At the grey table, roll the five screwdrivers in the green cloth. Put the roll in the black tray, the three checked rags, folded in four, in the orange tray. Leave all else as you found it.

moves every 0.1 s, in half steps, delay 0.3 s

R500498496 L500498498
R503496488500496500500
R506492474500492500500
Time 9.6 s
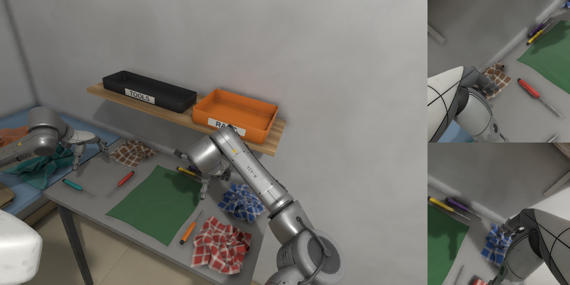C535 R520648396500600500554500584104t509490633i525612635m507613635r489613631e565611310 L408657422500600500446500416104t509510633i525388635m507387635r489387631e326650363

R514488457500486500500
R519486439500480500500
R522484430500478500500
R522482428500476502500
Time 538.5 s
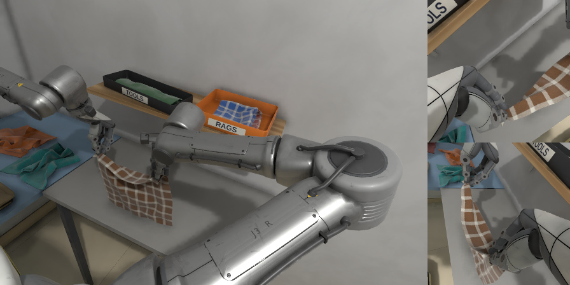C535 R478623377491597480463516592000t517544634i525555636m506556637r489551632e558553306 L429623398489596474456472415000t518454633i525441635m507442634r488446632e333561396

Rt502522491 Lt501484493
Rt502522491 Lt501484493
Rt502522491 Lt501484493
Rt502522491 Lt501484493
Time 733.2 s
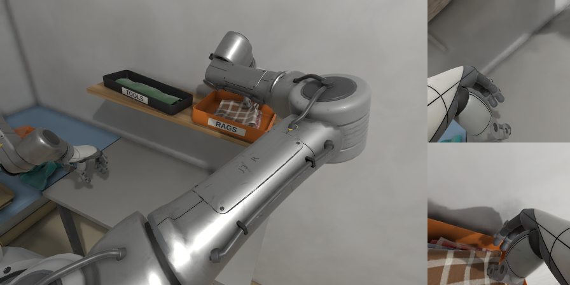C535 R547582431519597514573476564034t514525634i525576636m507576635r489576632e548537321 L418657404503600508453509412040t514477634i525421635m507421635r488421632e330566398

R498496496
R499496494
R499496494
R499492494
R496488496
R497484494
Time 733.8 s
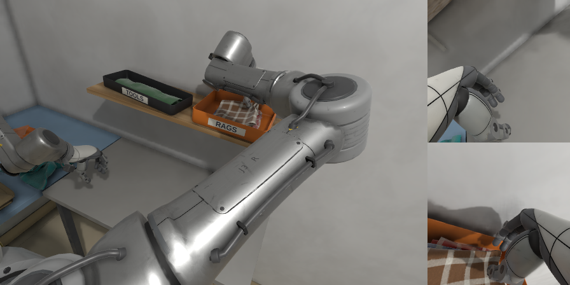C535 R547581430519597514573476564034t514525634i525576636m507576635r489576632e548537321 L418657404503600508453509412040t514477634i525421635m507421635r488421632e330566398

R495478494
R495474492
R493470489498498502500
R493468487496494504500
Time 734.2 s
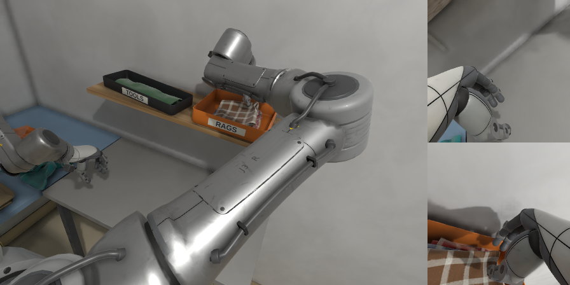C535 R546579430519597514574476564034t514525634i525576636m507576635r489576632e548535321 L418657404503600508453509412040t514477634i525421635m507421635r488421632e330566398

R491466485496490504500
R489464483496490504500e497480490
R487464483495490506500
R489468485496492504500
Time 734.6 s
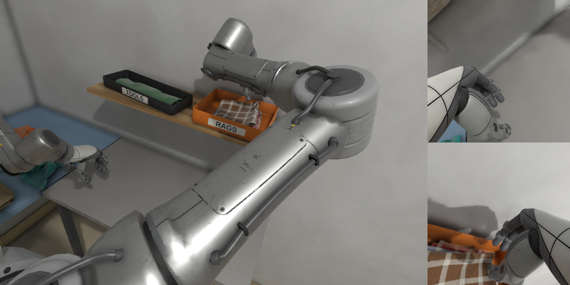C535 R544573428518598512572479566034t514525634i525576636m507576635r489576632e548533319 L418657404503600508453509412040t514477634i525421635m507421635r488421632e330566398

R491476487498492504500
R495484492
hold
hold
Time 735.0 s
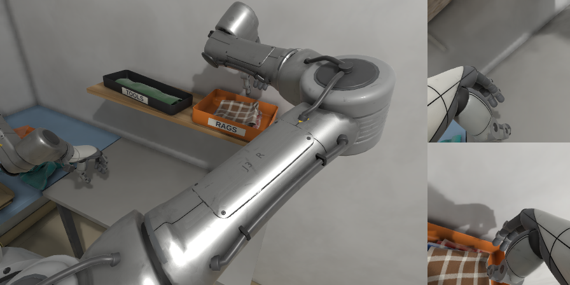C535 R542567425514598510568483571034t514525634i525576636m507576635r489576632e548529316 L418657403503600508453509412040t514477634i525421635m507421635r488421632e330566398

hold
R500506496498498502500
R503514494496496504500
R506524495494492505500
R509530493493490507500
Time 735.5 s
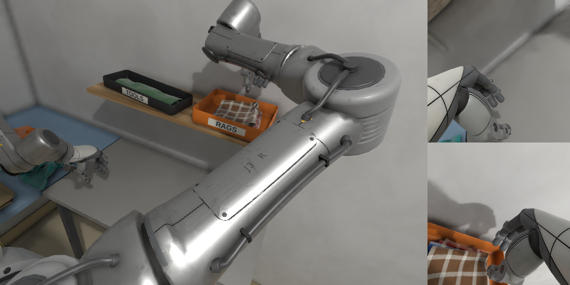C535 R542566425513599510567483572034t514525634i525576636m507576635r489576632e548529316 L418657404503600508453509412040t514477634i525421635m507421635r488421632e330566398

R509534493491490509500
R509532493493490509500
R508532495493492507500
R508530499495494506500
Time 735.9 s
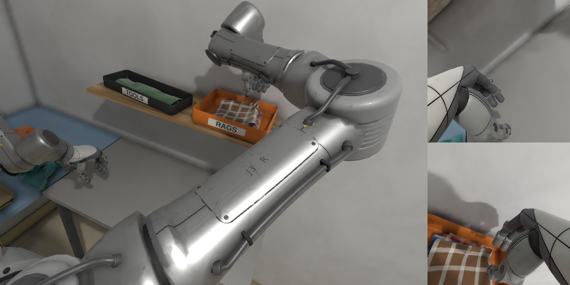C535 R542571424508599506563490577034t514525634i525576636m507576635r489576632e550532315 L418657404503600508453509412040t514477634i525421635m507421635r488421632e330566398

R506526503495494506500e499512510
R505526506e497510512
R507524507498496502500
R507526507498498502500
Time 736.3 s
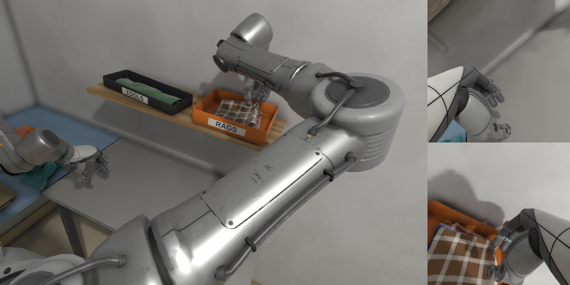C535 R544578424503600502559497580034t514525634i525576636m507576635r489576632e552535315 L418657403503600508453509412040t514477634i525421635m507421635r488421632e330566398

R506522505500498502500
R504518502500498502500
R502514500
R500510498
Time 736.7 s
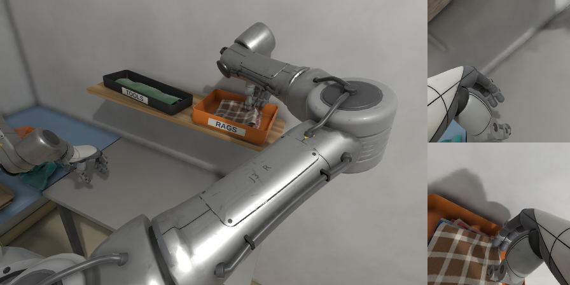C535 R545584426501600500557499582034t514525634i525576636m507576635r489576632e552537316 L418657404503600508453509412040t514477634i525421635m507421635r488421632e330566398

R500506498
R500504498
hold
hold
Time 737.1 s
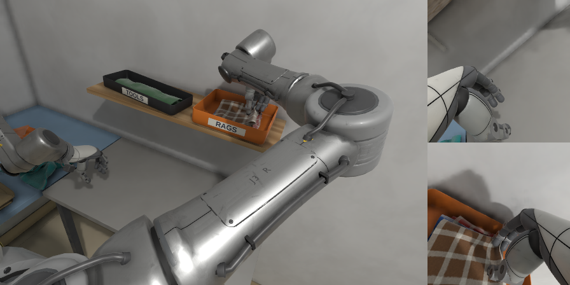C535 R546587426500600500557500582034t514525634i525576636m507576635r489576632e552538317 L418657403503600508453509412040t514477634i525421635m507421635r488421632e330566398

hold
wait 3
R498492496
R498484496
R498474496
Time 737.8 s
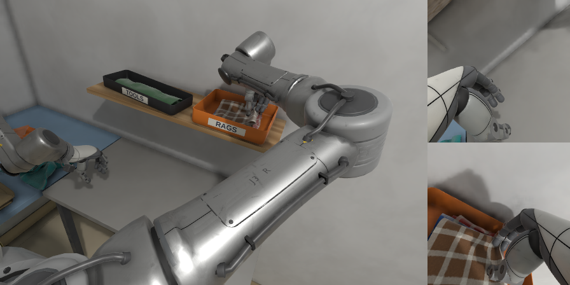C535 R546587426500600500557500582034t514525634i525576636m507576635r489576632e552539317 L418657404503600508453509412040t514477634i525421635m507421635r488421632e330566398

R496468496
R496464496
R496464496
R495464490500498500500
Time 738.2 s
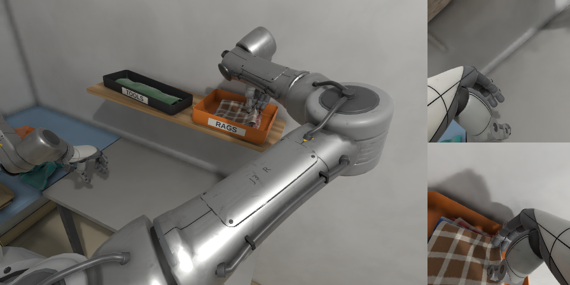C535 R546583426500600500557500582034t514525634i525576636m507576635r489576632e552537316 L418657404503600508453509412040t514477634i525421635m507421635r488421632e330566398

R492466481500496500500
R491466469500494500500
R491464461500492500500e506480474
R490464459500492500500
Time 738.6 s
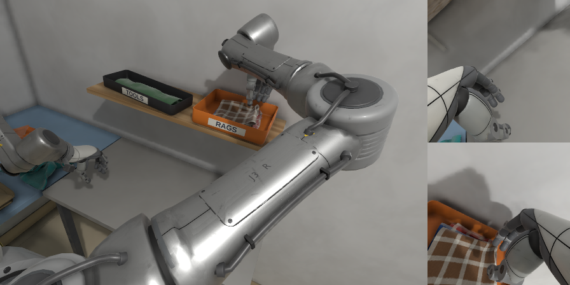C535 R544576425500600500556500583034t514525634i525576636m507576635r489576632e551534315 L418657404503600508453509412040t514477634i525421635m507421635r488421632e330566398

R490464459500492500500
R489464461500492500500
R489466463500492500500
R493472467498492502500
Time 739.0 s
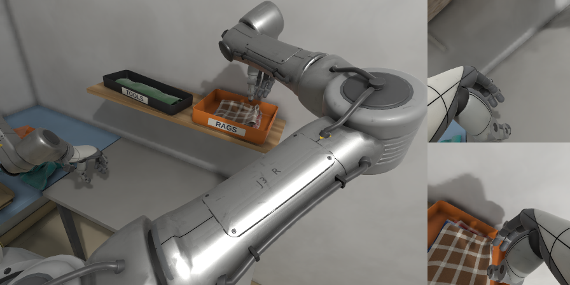C535 R542569417501600500551499586034t514525634i525576636m507576635r489576632e554530308 L418657403503600508453509412040t514477634i525421635m507421635r488421632e330566398

R494480475
R497488486
R497494494
hold
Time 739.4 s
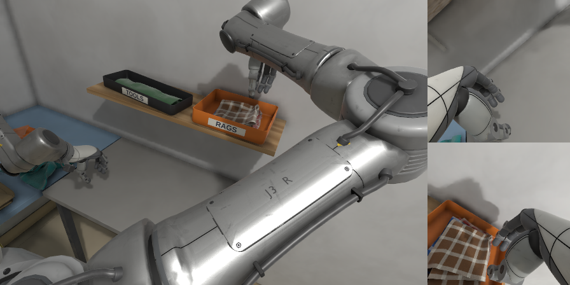C535 R541564411500600500547500588034t514525634i525576636m507576635r489576632e555528303 L418657403503600508453509412040t514477634i525421635m507421635r488421632e330566398

hold
hold
hold
hold
hold
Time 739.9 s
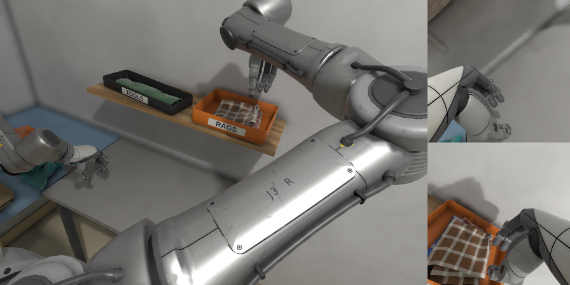C535 R540563410500600500547500588034t514525634i525576636m507576635r489576632e555528303 L418657403503600508453509412040t514477634i525421635m507421635r488421632e330566398

hold
R499498486500498500500t499497500i500503500m500504500r500504500 L496496500t499504500i500496500m500497500r500496500
R498498472t499493500i500507500m500507500r500507500 L494494501498500500500t499507500i500493500m500493500r500493500
R498500454498496500500t498490500i500510500m500510500r500510500 L490490501t498510500i500490500m500490500r500490500
R497502442496496502500t498489500i500511500m500511500r500511500 L486488503498500502500t498511500i500490500m500489500r500489500
R497504438496496502500t498489500i500511500m500511500r500511500e516498457 L484486505498502502500t498511500i500489500m500489500r500489500
R497504438496496502500t498489500i500511500m500511500r500511500e514496455 L484488505t498511499i500489500m500489500r500489500
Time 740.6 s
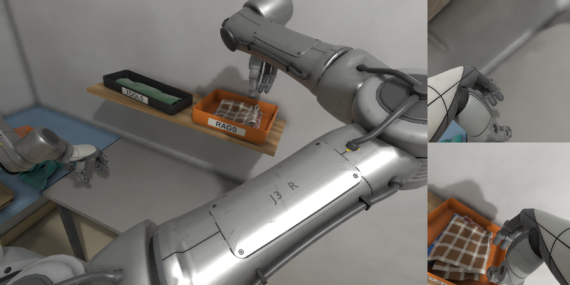C535 R540563406500600499545501589047t513519634i525582636m507583635r489583632e557528298 L417656404503600507453508412053t513483634i525414635m507414635r488414632e328564397

R497502440496496502500t498489500i500511500m500511500r500511500 L484488505498502500500t498511499i500489500m500489500r500489500
R497504440496496504500t498489500i500511500m500511500r500511500 L484488505498500502500t498511500i500489500m500489500r500489500
R497504440496496504500t498489500i500510500m500511500r500511499 L486486505498500502500t498509500i500491500m500491500r500491499
R497504438494496501500t499492500i499508500m500508500r500508499 L486486505i500495500
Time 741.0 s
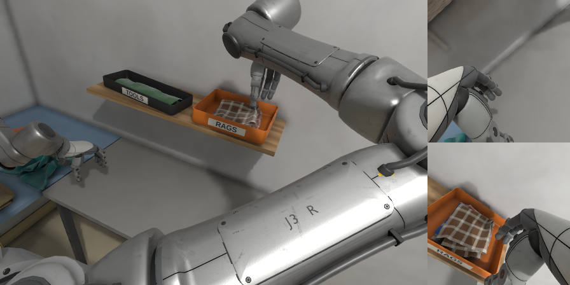C535 R540564393499600497543503590075t511505634i525597636m507597635r489597632e560527288 L414654405502600506452506412081t511497634i525400635m507400635r488400632e324561394

R495502437494496501500 L484488505498502502500
R495502439496496502500r500502500 L484488505
R499512446496496504500 L484486505498502500500
R504522452 L486486505498500500500e489482489
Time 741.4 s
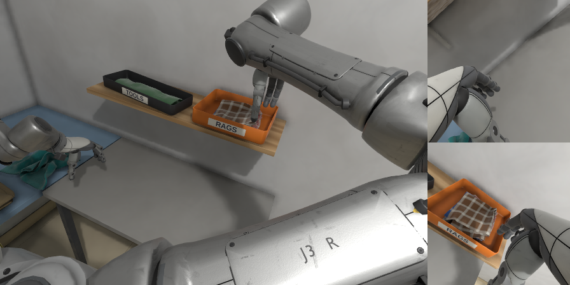C535 R539565381498600494540506591098t509494634i525609636m507608635r489609631e563528278 L411652407501600504452504413099t509506634i525391635m507391635r488391631e320558392

R507534460496498502500 L485488507496500502500e491476491
R511542467 L485488507
R513544471498500502500 L483488507498502502500
R513546471 L484488505
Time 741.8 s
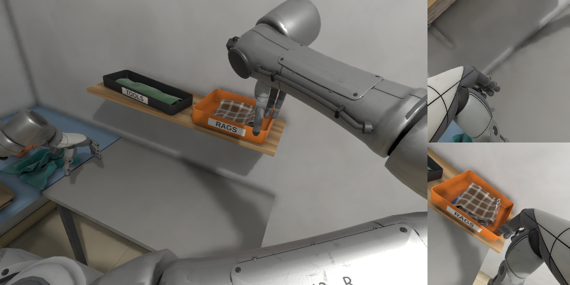C535 R539570371497600492538509592099t509494634i524609636m507608635r489609631e565531269 L408649408501600502451502413099t509506634i525391635m507391635r488391631e317555389

R513546471498500500500 L484486505498502502500
R513546469498500500500 L484486505
R513546471498500502500 L484488505498500500500
R513546471498500502500 L484488505498500500500
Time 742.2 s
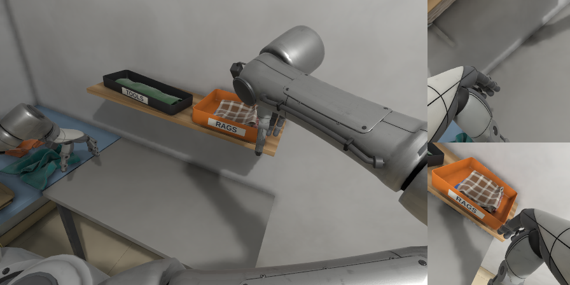C535 R542580365496599491538510592099t509494634i524609636m507608635r489609631e567535262 L404647409500600501450500413099t509506634i525391635m507391635r488391631e314552386

R511546471 L484488505498502502500
R511546469498500500500 L484488505498502502500
R511546471 L484488505
R513544471498500502500 L484488505498500502500
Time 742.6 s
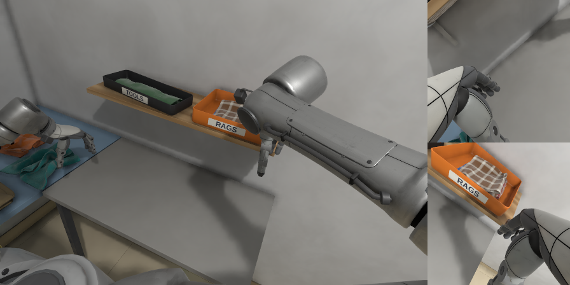C535 R545589360495599489538512592099t509494634i524609636m507608635r489609631e567538256 L401645411499600499449499414099t509506634i525391635m507391635r488391631e311550383

R510536477498500502500 L486490505498500502500
R508526483 L492492503
R503514490 L496494502
hold
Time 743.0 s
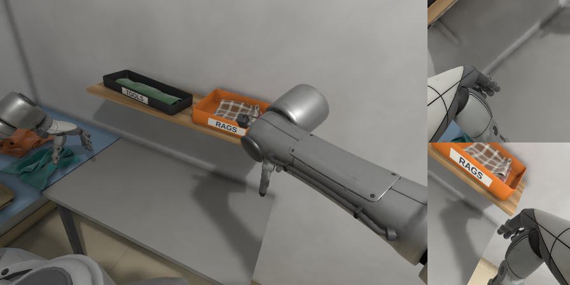C535 R547598354495599488538513592099t509494634i524609636m507608635r489609631e568541251 L398643412498600497449497414099t509506634i525391635m507391635r488391631e308548380

L498498498
hold
hold
hold
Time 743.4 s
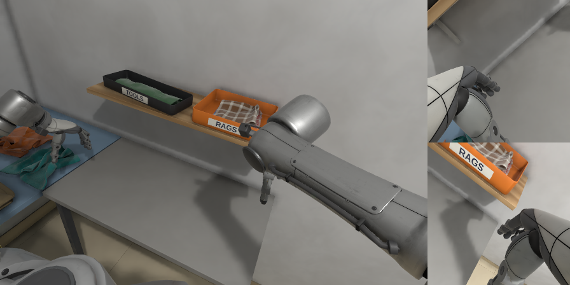C535 R548601353495599487538514592099t509494634i524609636m507608635r489609631e568541250 L398642412498600497449497414099t509506634i525391635m507391635r488391631e308547380

R498498498
hold
hold
hold
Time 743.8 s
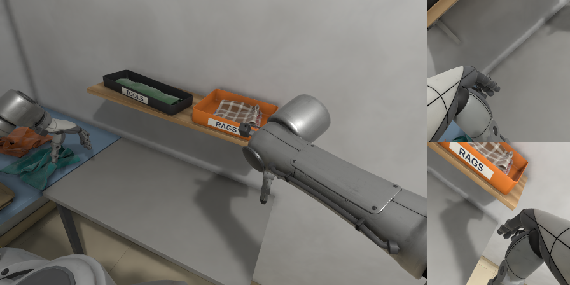C535 R548600353495599487538514592099t509494634i524609636m507608635r489609631e568541250 L397642412498600497449497414099t509506634i525391635m507391635r488391631e308547380

hold
hold
hold
hold
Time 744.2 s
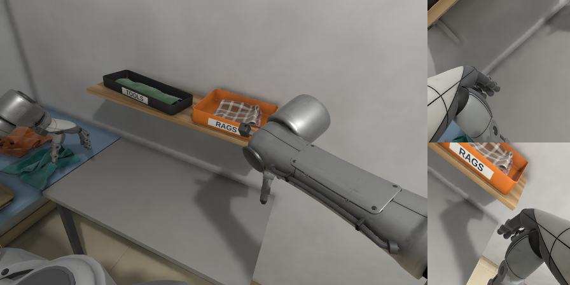C535 R548600353495599487538514592099t509494634i524609636m507608635r489609631e568541250 L397642412498600497449497414099t509506634i525391635m507391635r488391631e308547380

done
